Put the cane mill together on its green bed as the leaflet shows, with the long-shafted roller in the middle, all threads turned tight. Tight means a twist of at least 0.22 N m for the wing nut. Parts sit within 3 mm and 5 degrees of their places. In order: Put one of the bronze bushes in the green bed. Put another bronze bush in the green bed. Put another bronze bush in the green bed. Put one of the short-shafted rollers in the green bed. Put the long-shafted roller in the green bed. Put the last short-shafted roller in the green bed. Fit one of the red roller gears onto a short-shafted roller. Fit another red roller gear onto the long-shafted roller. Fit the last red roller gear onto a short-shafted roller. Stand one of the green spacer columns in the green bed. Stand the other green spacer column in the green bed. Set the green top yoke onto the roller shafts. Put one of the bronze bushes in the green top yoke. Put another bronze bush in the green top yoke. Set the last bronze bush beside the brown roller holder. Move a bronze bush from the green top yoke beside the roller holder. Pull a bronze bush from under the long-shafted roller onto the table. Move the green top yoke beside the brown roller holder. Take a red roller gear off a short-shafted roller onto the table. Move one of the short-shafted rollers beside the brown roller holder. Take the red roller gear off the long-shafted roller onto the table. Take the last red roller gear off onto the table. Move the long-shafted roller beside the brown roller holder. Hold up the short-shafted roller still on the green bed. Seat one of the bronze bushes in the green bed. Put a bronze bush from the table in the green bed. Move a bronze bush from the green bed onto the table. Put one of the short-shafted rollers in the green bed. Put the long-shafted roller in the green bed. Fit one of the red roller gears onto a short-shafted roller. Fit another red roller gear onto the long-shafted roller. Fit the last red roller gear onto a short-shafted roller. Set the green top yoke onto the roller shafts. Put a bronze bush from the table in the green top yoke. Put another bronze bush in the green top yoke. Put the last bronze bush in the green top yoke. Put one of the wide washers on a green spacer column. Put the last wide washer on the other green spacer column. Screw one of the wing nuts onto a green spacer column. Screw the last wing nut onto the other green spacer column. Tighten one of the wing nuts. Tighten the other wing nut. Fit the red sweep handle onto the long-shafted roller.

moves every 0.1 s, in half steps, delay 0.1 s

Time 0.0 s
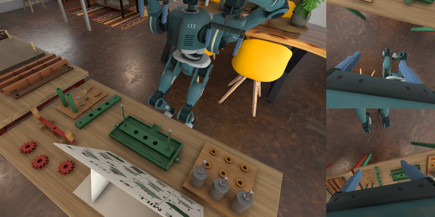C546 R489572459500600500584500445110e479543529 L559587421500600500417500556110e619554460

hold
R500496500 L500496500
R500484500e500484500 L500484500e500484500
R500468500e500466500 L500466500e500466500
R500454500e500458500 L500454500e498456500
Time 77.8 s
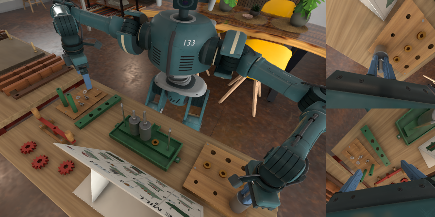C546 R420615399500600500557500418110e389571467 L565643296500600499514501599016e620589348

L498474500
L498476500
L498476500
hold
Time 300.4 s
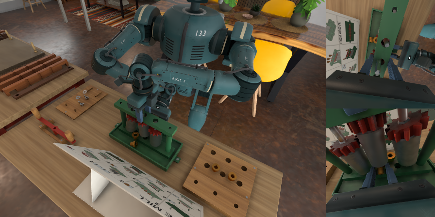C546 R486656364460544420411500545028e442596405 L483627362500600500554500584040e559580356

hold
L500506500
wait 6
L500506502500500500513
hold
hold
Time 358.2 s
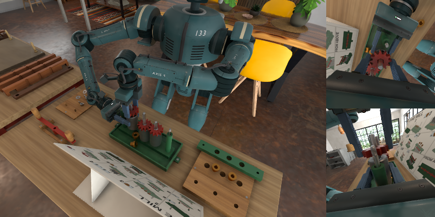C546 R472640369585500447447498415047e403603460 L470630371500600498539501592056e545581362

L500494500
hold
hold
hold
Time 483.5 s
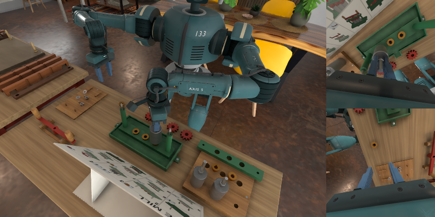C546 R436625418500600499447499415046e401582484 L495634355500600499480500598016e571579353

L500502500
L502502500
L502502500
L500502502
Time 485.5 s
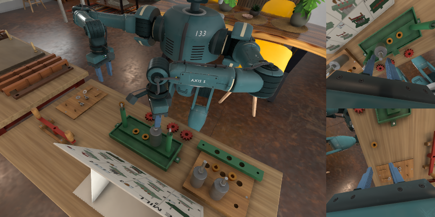C546 R436625419500600499447499415046e401582484 L495625355499600499479501598030e571574354

L539480465500508500500
L552484452500510500500
L564488442500512500500
L574490433500514498500
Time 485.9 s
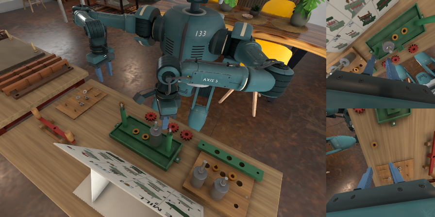C546 R436625419500600499447499415046e401582484 L503620347499600499485501599030e579573353

L579492427500514498500e560498502
L581496427500512500500e560500504
L579498427498512500500e556504506
L579500427498514500500e548506506
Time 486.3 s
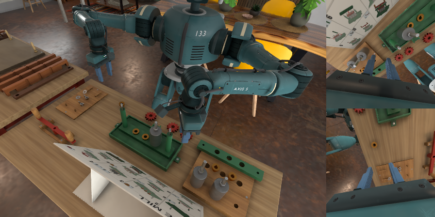C546 R436625418500600499447499415046e401582484 L520618332499600500495500600030e592574353

L578502429500514500500e542508506
L574506433500512500500e532506505
L564510440498510498500
L554514450498510498500
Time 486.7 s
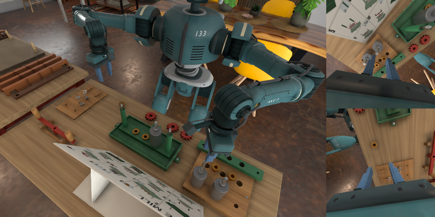C546 R436624418500600499447499415046e401582484 L536619317499600500504500600030e601575355

L543518460500508500500
L535520469500506500500
L523524477498504500500
L515526485498504500500
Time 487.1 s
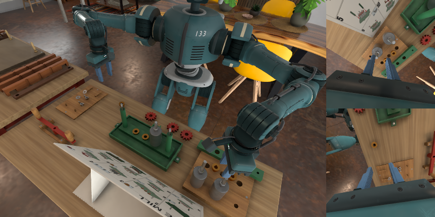C546 R436625418500600499447499415046e401582484 L546622308500600500511500599030e605577355

L510524492
L504516496
L500510500
hold
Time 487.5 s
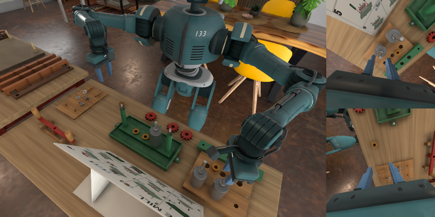C546 R436625418500600499447499415046e401582484 L549627306499600499512501599030e606580356

hold
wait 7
L500500498
hold
hold
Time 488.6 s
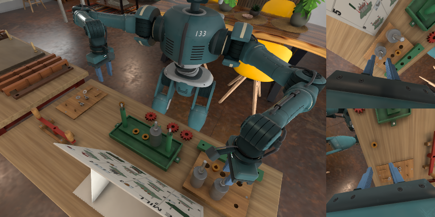C546 R436625418500600499447499415046e401582484 L549628306499600499512501599030e606580356

hold
L502506500502510498500
L502514500502518498500
L502528498500516500500
L502540498500510500500
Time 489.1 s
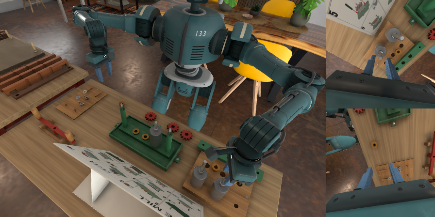C546 R436625418500600499447499415046e401582484 L549629306500600500519500598030e605581355

L502546500e502514500
L500546502e502514500
L500536500e504512502
L500526500e500510500
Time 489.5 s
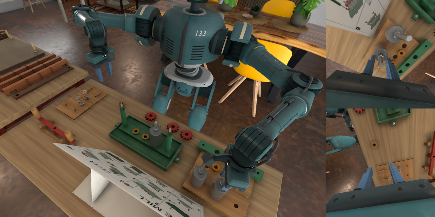C546 R436624418500600499447499415046e401582484 L549638305500600500523500597030e606584355

L500516500e500504500
L500510500
hold
hold
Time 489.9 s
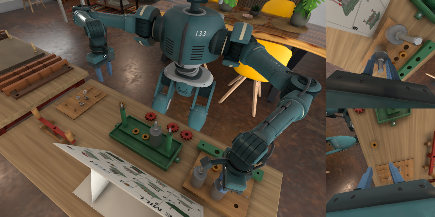C546 R436625419500600499447499415046e401582484 L549643305500600500523500597030e606585355

L498500500500500500470
hold
L500500500
hold
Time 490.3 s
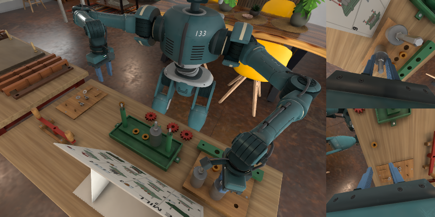C546 R436625418500600499447499415046e401582484 L549643305500600500523500597030e606585355

hold
hold
hold
hold
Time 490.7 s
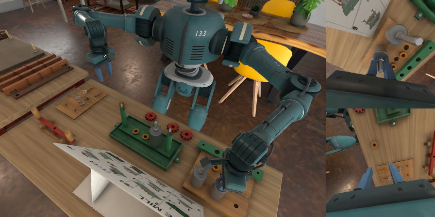C546 R436625418500600499447499415046e401582484 L549643305500600500523500597016e606585355

hold
hold
L500492500
L500486500
L500478500498500502500
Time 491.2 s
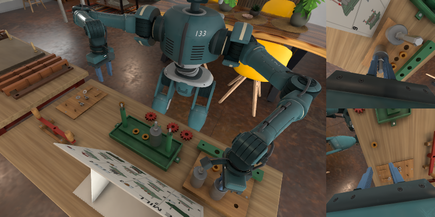C546 R436625418500600499447499415046e401582484 L549643305500600500523500597016e606585355

L498472500
L498476500
L498476500
hold
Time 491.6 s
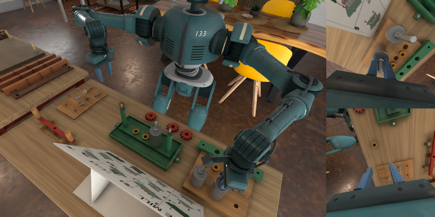C546 R436624418500600499447499415046e401582484 L549640305500600499523501597016e607584356

hold
hold
hold
L500482500
L500470502
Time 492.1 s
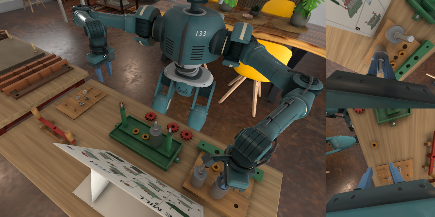C546 R436625418500600499447499415046e401582484 L549639305500600499523501597016e606584356

L500462510
L501464518
L503466528
L503468538500498500500
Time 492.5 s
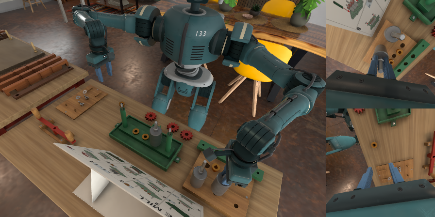C546 R436625418500600499447499415046e401582484 L549633307500600499523501597016e608582356

L502472548
L498474554500498500500
L494476558
L492478562500498500500e522486511
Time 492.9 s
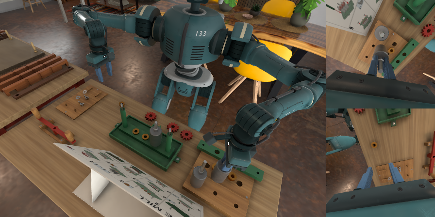C546 R436625418500600499447499415046e401582484 L549629317500600499522501598016e613580358

L488482566500496500500
L484486567
L480488565500496500500
L478488563
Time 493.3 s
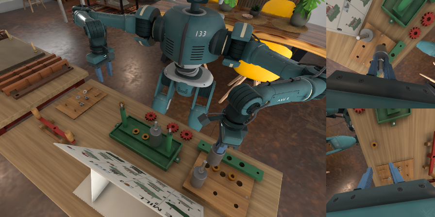C546 R436625418500600499447499415046e401582484 L547626330500600498520502598016e617579360

L474488561500498500500
L470490559500496500500
L466492555
L464492553502498500500
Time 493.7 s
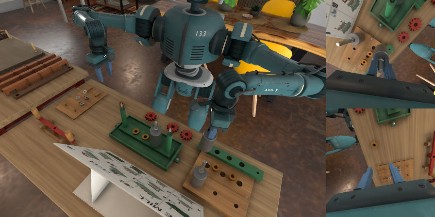C546 R436625418500600499447499415046e401582484 L542625344500600498517502599016e616578359

L462492553502496500500e470488489
L458494550e466490487
L456494546498498500500e460488487
L453494542500496500500e456488488
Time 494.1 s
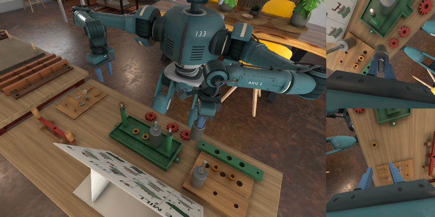C546 R436624418500600499447499415046e401582484 L533625355500600499515501599016e609577357

L449494540e450490488
L447494536500496502500e446496488
L445496532e442494490
L443496528500496500500e438492492
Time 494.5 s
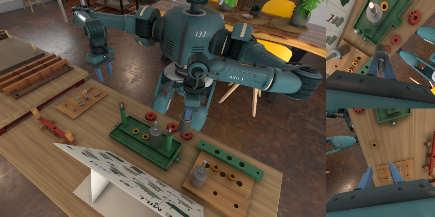C546 R436624418500600499447499415046e401582484 L523626363500600499512501599016e598576354

L441498526e436496494
L439496524500498500500e434492498
L437496520500496500500e436496500
L434496514e432494504
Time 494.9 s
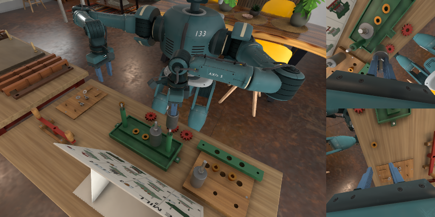C546 R436625418500600499447499415046e401582484 L510626369500600499510501599016e584575353

L432498510500498502500e436498506
L432498506500496502500e434498510
L430498505e432496514
L430498501500498500500
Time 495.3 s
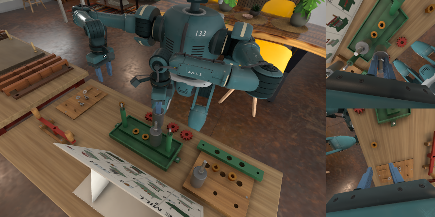C546 R436625418500600499447499415046e401582484 L495627371499600499507501600016e569575354

L430500495500498500500
L434502490500496500500
L446502490
L460502491
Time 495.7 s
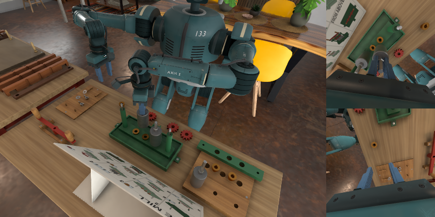C546 R436625418500600499447499415046e401582484 L480629370500600499505501600016e554576358

L478500493
L490498496
L496496498
hold
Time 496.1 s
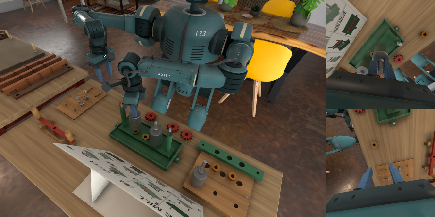C546 R436625418500600499447499415046e401582484 L474631369500600499505501600016e549577361

hold
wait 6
L502492502
hold
hold
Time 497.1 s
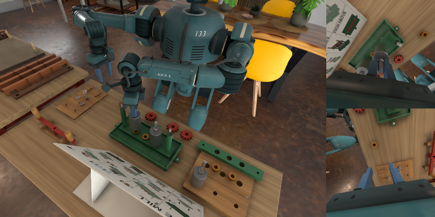C546 R436625418500600499447499415046e401582484 L474631369500600499505501600016e549577361

hold
L500494502
L500498500498498500500
L500502500
L502502500500498502500
L502502502500490502500
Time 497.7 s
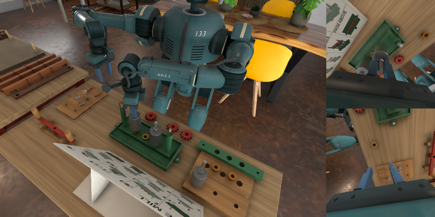C546 R436625418500600499447499415046e401582484 L474632369500600498504502600016e549578361

L500500502500476500500
L500500502500470500500
L500500500500470500500e502498500
L502500500500476500500
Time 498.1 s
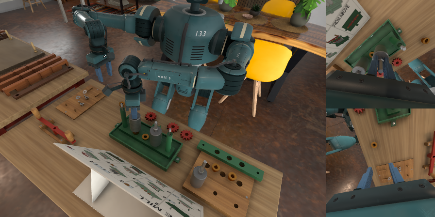C546 R436625418500600499447499415046e401582484 L473633369499600498489502599016e549578360

L500500502
L500504502
L500504500
L500504500500500500500
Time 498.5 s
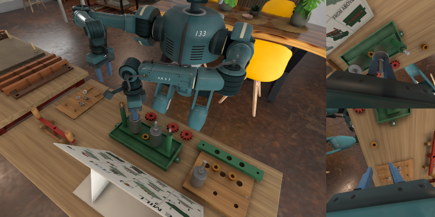C546 R436625418500600499447499415046e401582484 L474635369499600498479502598016e549579360

L500502500
L500502502
L500500502
L502498502
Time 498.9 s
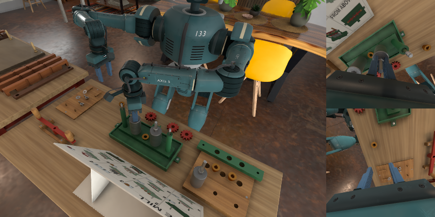C546 R436625418500600499447499415046e401582484 L473638369499600498479502598016e549581360

hold
L500494500
hold
hold
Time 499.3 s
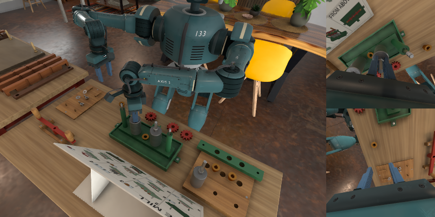C546 R436625418500600499447499415046e401582484 L474638369499600498479501598016e549581360

L500500502500500500511
Le502494500
hold
hold
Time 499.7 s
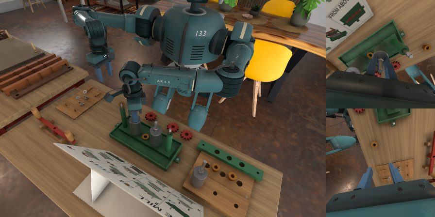C546 R436624418500600499447499415046e401581484 L473638369499600499479501598026e549580360

L502498498
L502484500
L500466500
L500446500
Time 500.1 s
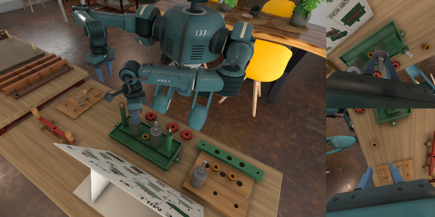C546 R436625418500600499447499415046e401581484 L474637369500600499479501598027e549579360

L500442500500500500503
L502452498
L508466492500502500500
L517476485500504500500
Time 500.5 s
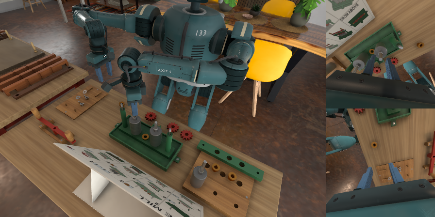C546 R436625419500600499447499415046e401581484 L474625368499600498479501598030e550574361

L529482475500506500500e534488489
L543484462500508500500e543488484
L554486450500512500500e555496480
L566488440500514500500e567496480
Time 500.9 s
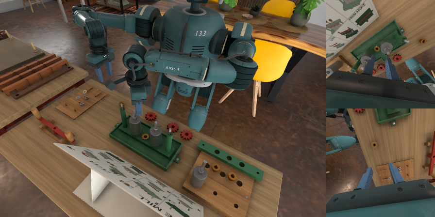C546 R436625419500600499447499415046e401582484 L480621363499600498483502599030e555572358

L574492433500514500500
L576494433500514500500
L576496431500514500500
L576498431500514498500
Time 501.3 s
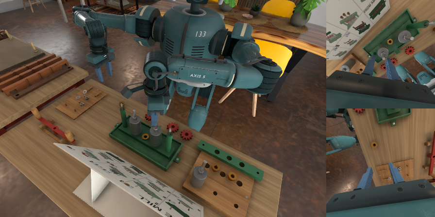C546 R436625418500600499447499415046e401582484 L495619350499600499494501600030e571572354

L576498431500514498500
L576498431500514500500e560500498
L578498431500514500500
L576500433498516500500
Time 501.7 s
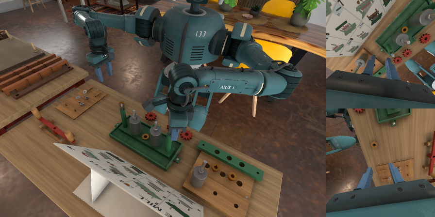C546 R436624418500600499447499415046e401582484 L511619335499600499504501600030e585574353

L572504435498516498500
L566506440500514498500
L552508452500510500500
L537508467500508500500
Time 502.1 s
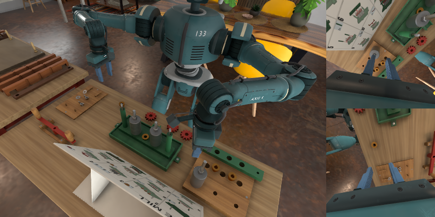C546 R436625419500600499447499415046e401582484 L527619321499600499516501599030e595575354

L521508481
L510508490
L504506496500502500500
Le504496502
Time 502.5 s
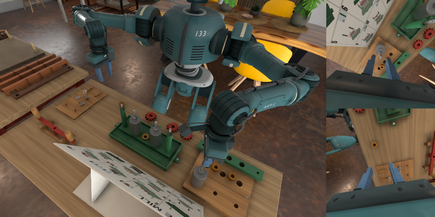C546 R436625419500600499447499415046e401582484 L533621316499600499519501598030e598577354

L500500500
hold
hold
hold
hold
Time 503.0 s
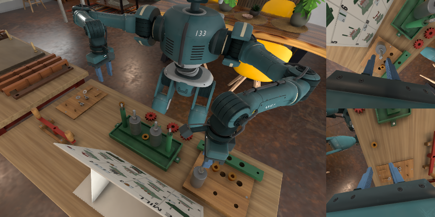C546 R436625418500600499447499415046e401582484 L533621315499600499520501598030e598576354

hold
L502512502498504500500
L502526502498508500500
L504544502500506498500
L500558500
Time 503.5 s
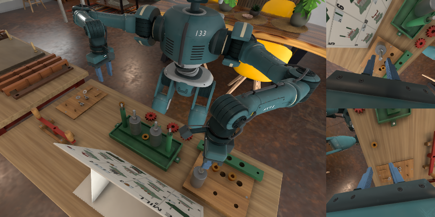C546 R436625419500600499447499415046e401582484 L533625316499600498523502597030e599578354

L500564500
L500562500
L500550500e502518500
L500536500e500510500
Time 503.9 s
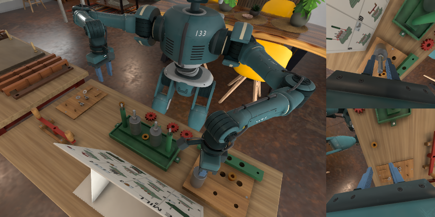C546 R436624418500600499447499415046e401582484 L533638316500600499524501597030e599584354

L500522500e500504500
L500514500
hold
hold
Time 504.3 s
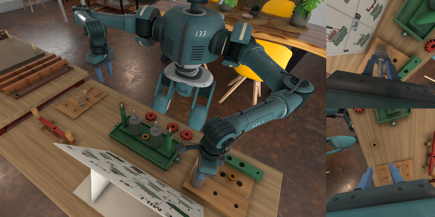C546 R436625418500600499447499415046e401582484 L533643316500600499524501597030e599585354

L500500500500500500470
hold
hold
hold
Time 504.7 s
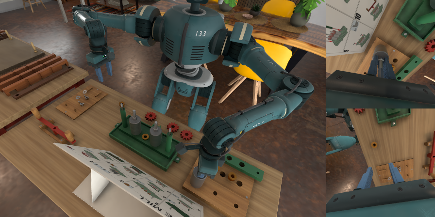C546 R436625418500600499447499415046e401582484 L533643316500600499524501597016e599585354

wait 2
L500492500
L500486500500500502500
L500478500
L498472500
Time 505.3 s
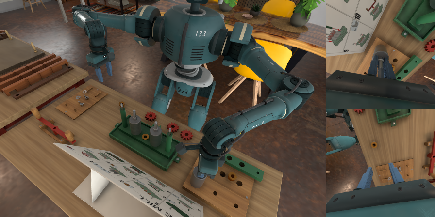C546 R436625418500600499447499415046e401582484 L533643316500600499524501597016e599585354

L498474500
L498476502
L500482502
hold
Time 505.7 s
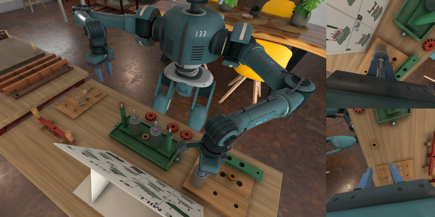C546 R436625418500600499447499415046e401582484 L533639316499600499524501597016e599584354

hold
hold
L500482500
L496472500
L486464499
